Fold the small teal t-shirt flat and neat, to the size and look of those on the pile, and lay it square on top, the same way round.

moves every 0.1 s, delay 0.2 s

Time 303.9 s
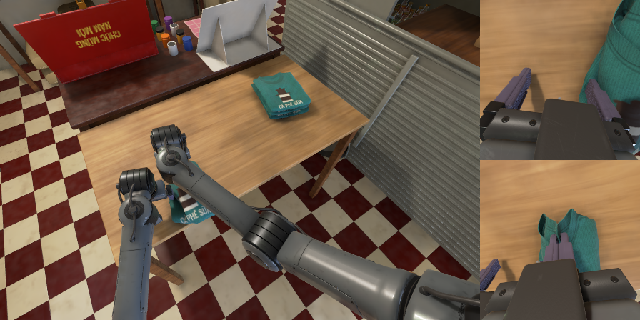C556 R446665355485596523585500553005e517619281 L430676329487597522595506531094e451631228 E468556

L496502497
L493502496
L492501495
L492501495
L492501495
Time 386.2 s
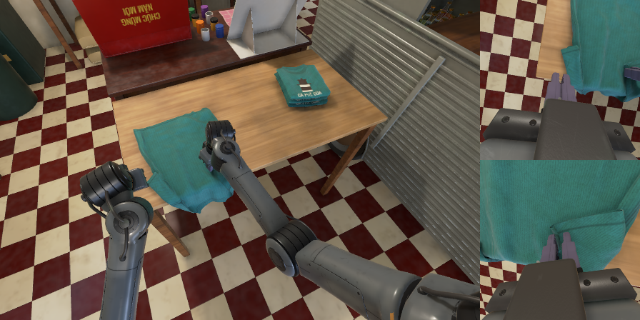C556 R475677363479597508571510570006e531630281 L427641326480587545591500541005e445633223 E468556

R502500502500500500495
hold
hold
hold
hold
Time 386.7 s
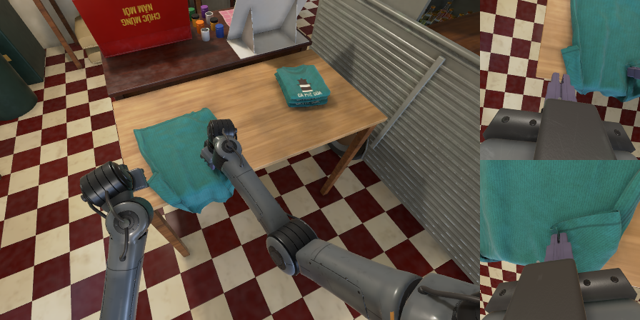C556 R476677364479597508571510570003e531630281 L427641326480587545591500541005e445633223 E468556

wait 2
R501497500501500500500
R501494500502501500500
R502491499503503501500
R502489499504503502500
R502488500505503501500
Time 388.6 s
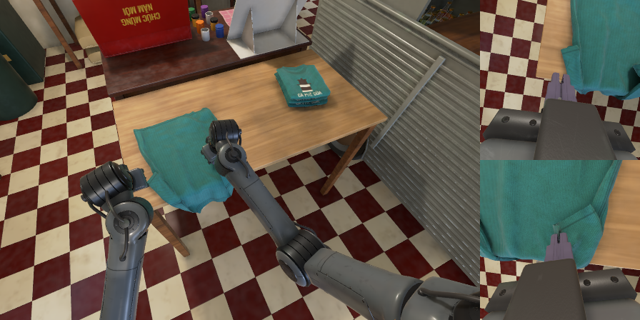C556 R478666363477594524577503564003e537636277 L427641326480587545591500541005e445633223 E468556

R503493498502501501500 L498500500500500500503
R505490496502500502500 L497500499
R506487495503500502500 L496500499500500499504
R507484493504500502500 L495500499
R507481492505500503500 L494500499500500499503
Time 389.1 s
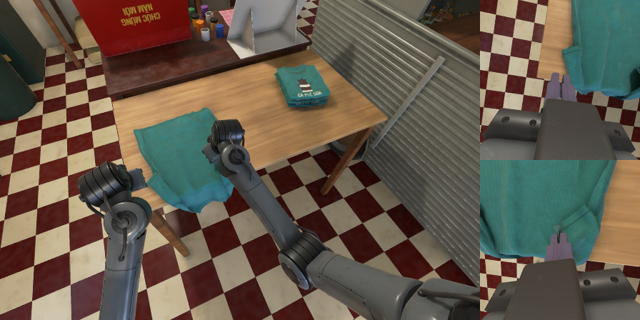C556 R480661362474592528577502563003e539638275 L425641325480587545591500541008e445633223 E468556

R507480491506500504500 L493500498
R506480491506500504500 L492500498501500500500
R505483492506501504500 L491500498501501499500
R504486493506501504500 L492500499500501499504
R503490495507499503500 L492500499500500499500
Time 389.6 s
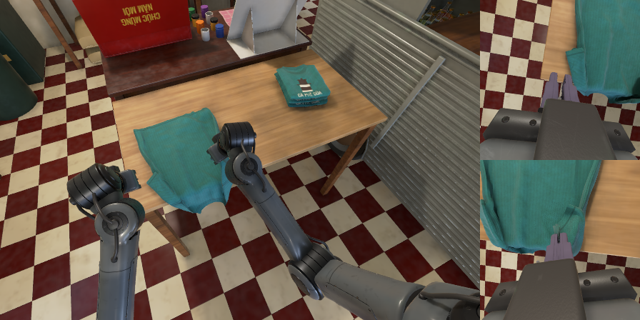C556 R483650357468587538578501563003e545643270 L421641324482587546592498540011e446634223 E468556

R501494495507498501500 L492500499
R495498493506495497500 L492500498
R490499491506492493500 L492500498501500499505
R485500489506490491500 L491500499
R481500488506490491500 L492500499500501499500
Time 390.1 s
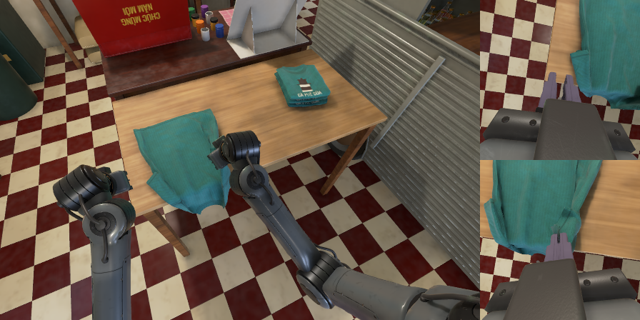C556 R482647353467582546572491568003e551645268 L417641324483587547592496540020e447634223 E468556

R479500488506490491500 L492500498
R479500488506491491500 L492500498500500499504
R482502490505492491500 L492500498
R485504493503492492500 L492500499
R486507494502492493500 L492500499501500499500
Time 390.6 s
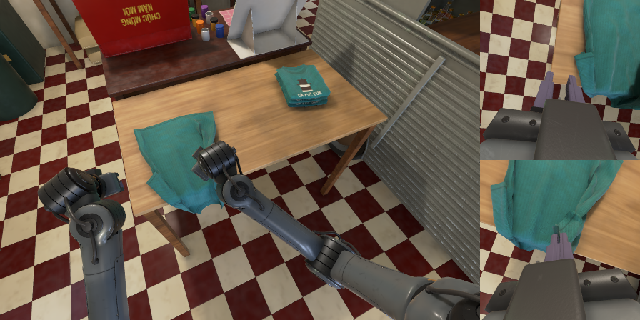C556 R471648347473582550556471578003e555641278 L413641323485587547592494539024e448634223 E468556

R486511493502493492500 L492499498501501499505
R487515494502493492500 L492500498
R488517495501494493500 L492500499500500499500
R489518495501494493500 L492500499
R491518496502494494500 L493499499
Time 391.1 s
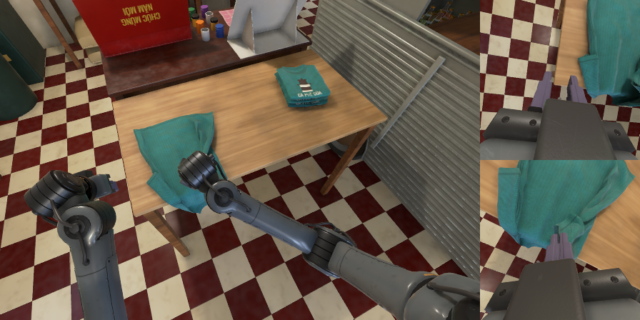C556 R464655343479584550540461583003e552639281 L408641322487587548592492539029e449633224 E468556

R493516497501495495500 L494500499
R495513498501497496500 L496500499501500499503
R496510498501497497500 L497500499
R498508499500498498500 L498500499
R499504499500499499500
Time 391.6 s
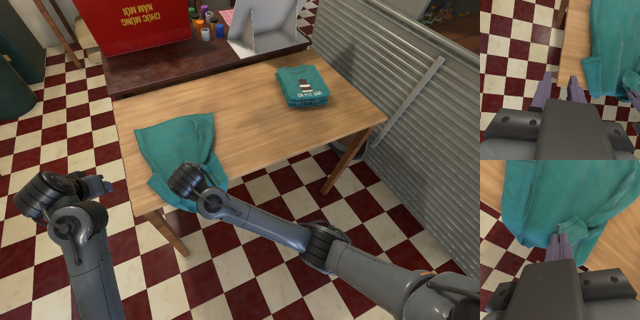C556 R460663342482585550529456585003e551638282 L405641321488586549592491539029e449633225 E468556

hold
hold
hold
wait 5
R497504498501499499500
R494509497502499497500
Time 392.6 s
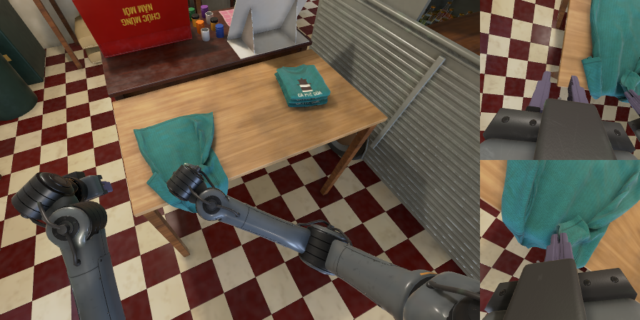C556 R460664342483585550528456585003e550638282 L405641321488586549592491539032e449633225 E468556

R493512496503498496500
R491513495503497496500
R492514496503497496500
R494512497503498497500
R496510498502498498500
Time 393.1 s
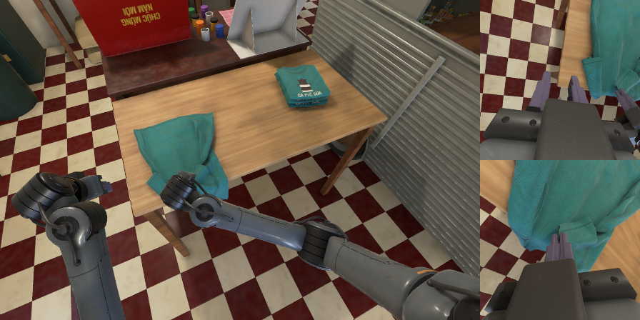C556 R456670339486583554522450584003e548636284 L405641321488586549592491539032e449633225 E468556

R497509498501498498500
R498507499501499498500
R499504499501499498511
hold
R500499499500500500520
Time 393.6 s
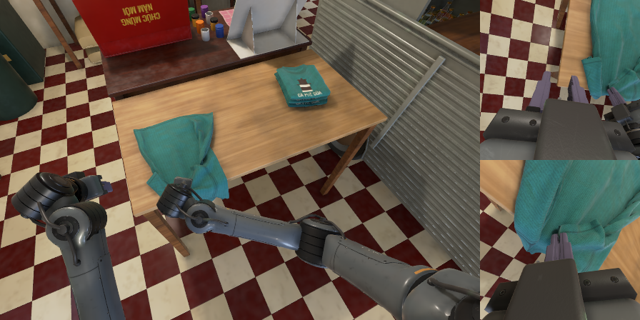C556 R454675338488582556518446583003e547635285 L405641321488586549592491539032e449633225 E468556

R500498499
R500498499500499500524
R501498499
hold
R501499499
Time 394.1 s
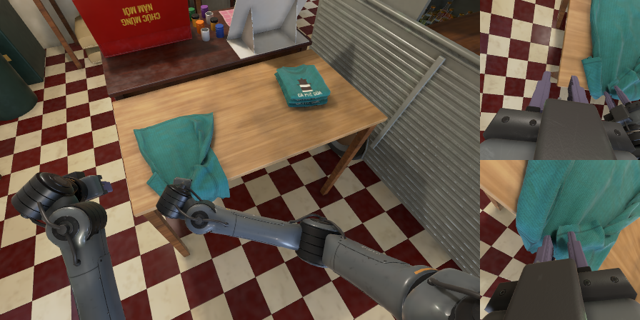C556 R454674338488582556517446583027e548635285 L405641321488586549592491539032e449633225 E468556

R500498499
R500499499
hold
hold
R500498498500501500500
R500495496500501501500
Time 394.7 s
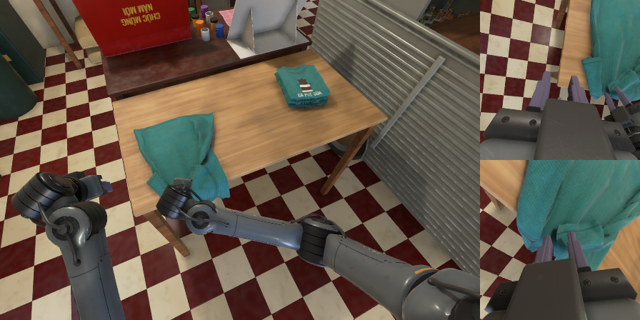C556 R454673338488582556517446583027e548635285 L405641321488586549592491539032e449633225 E468556

R500492494499501502500
R500490492499502502500
R500487491498502502500
R501485491498503503500
R501485493498503503500
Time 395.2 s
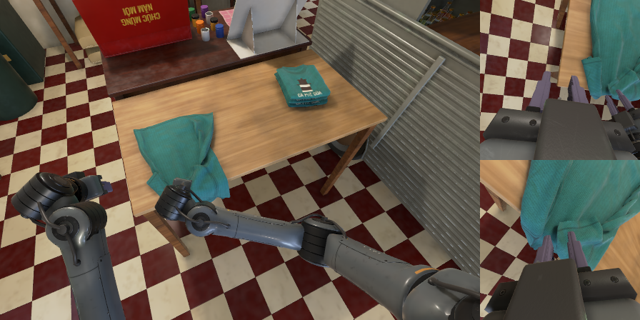C556 R454669334487582555521448583027e549635285 L405641321488586549592491539032e449633225 E468556

R501485495498503503503
R501485497497505505500
R502486500497507506500
R504487503497509506500
R507487506496510506500
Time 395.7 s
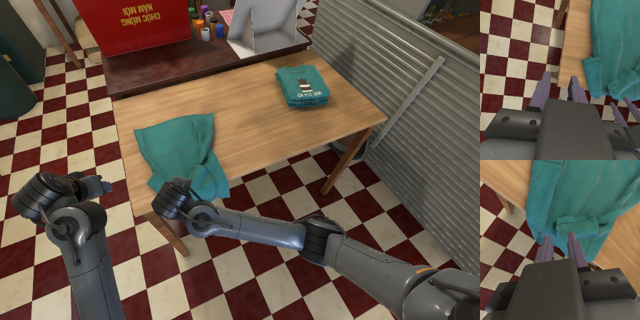C556 R455661332485584552531454583027e549636285 L405641321488586549592491539032e449633225 E468556

R511487510496511507500
R514488513497511507500
R517488517497510507500
R519488520497510507504
R522489523497511507500
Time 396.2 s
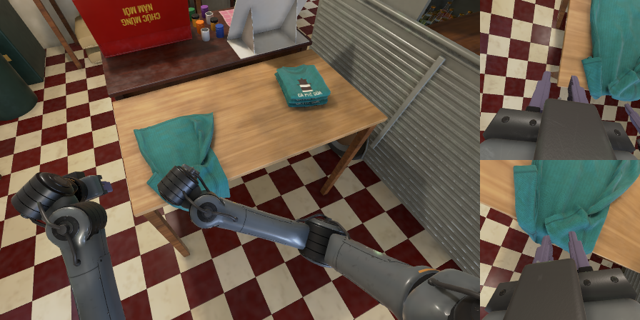C556 R461654337484585550552465578030e551636285 L405641321488586549592491539032e449633225 E468556

R525490526496511507500
R527490529496511507500
R527490532497511507500
R528491534497510506500
R528493533497509506500
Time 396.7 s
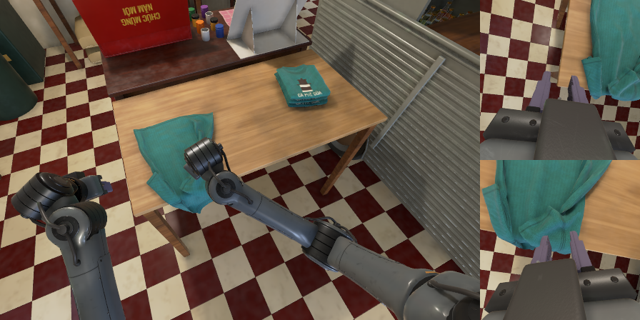C556 R474648351482586547571479567034e553638283 L405641321488586549592491539032e449633225 E468556

R525494530498508505503
R520496525499507504500
R515496519499505503500
R510497514499503502500
R505499508
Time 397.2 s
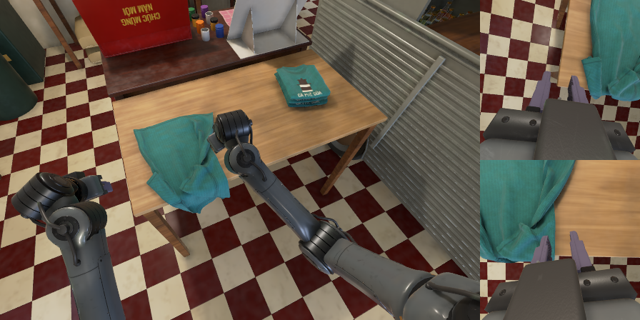C556 R488644367480587546583490556037e550637283 L405641321488586549592491539032e449633225 E468556

hold
hold
hold
hold
R499501504501502501500
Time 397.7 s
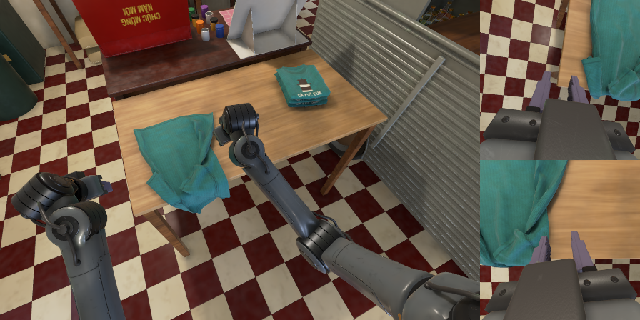C556 R490644370480587545584491554037e550637283 L405641321488586549592491539032e449633225 E468556

R497502509501503502500
R494503515501504503500
R492504521502505504500e483492503
R491504524503506504500
R490504525503506504500
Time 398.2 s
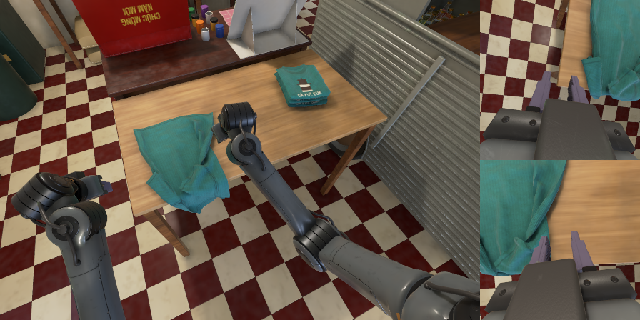C556 R487645377479585549587494549037e545635284 L405641321488586549592491539032e449633225 E468556

R491505526503506505500
R491505526503507505500
R490505526503507505500
R490504526503506505500
R490504526503506505500
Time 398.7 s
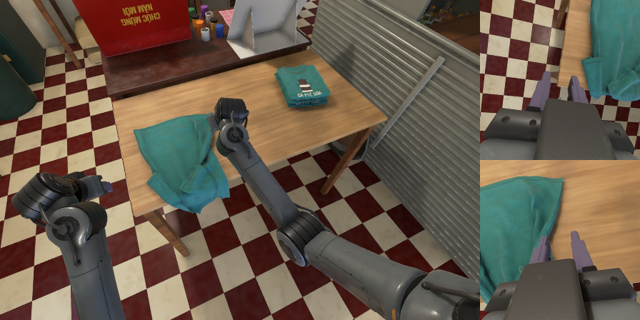C556 R482648391478580555593500537037e535629286 L405641321488586549592491539032e449633225 E468556

R491505526503507505500
R491505524503506504500
R492504522502506504500
R494502517502505503500
R496501511502503502500
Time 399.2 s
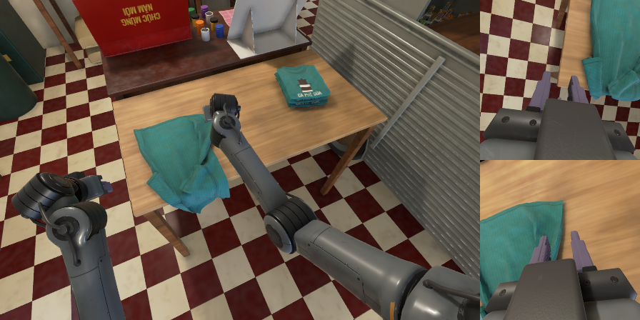C556 R477651405478576562596507526037e528620292 L405641321488586549592491539032e449633225 E468556

R499502505
hold
R500500500
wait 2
R501500500
R503500500 B501500502
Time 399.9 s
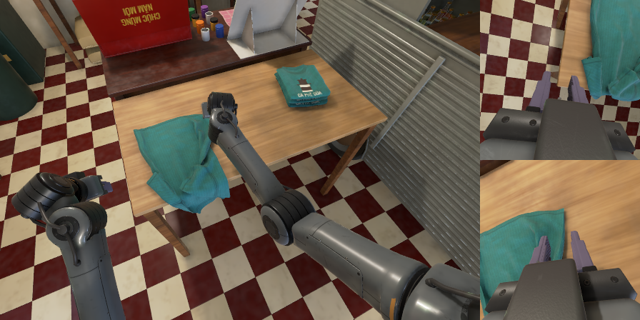C556 R476651408479574563597508524037e527617293 L405641321488586549592491539032e449633225 E468556

R505500500 B501500503
R507500501500501500500 B501500504
R509500501 B501499505
R511500500500502500500 B501499507
R513500501 B502500508
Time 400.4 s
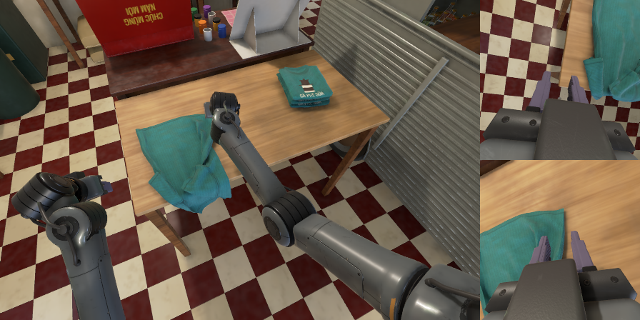C556 R479651408479574564597508523037e528619293 L405641321488586549592491539032e449633225 E468556

R513500501500502500500 B502500509
R514500501500502500500 B502500510
R517500500500502500500 B502500511
R520501500500503500500 B503499512
R521500500500503500500 B503499513
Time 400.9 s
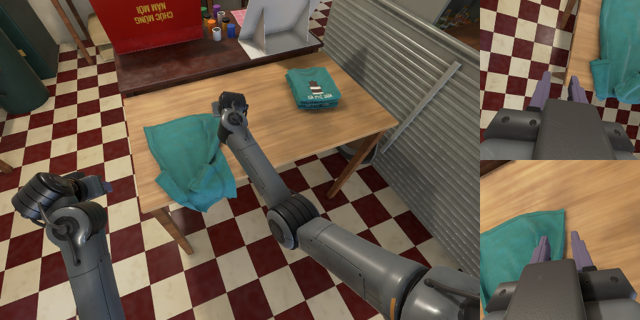C556 R487651408482574564598508519037e532622292 L405641321488586549592491539032e449633225 E468556

R522499501500503500500 B503499514
R523500500500503500500 B503499515
R525501499500503500500 B504499516
R526501499500503500500 B504500517
R527499499500504500500 B504499518
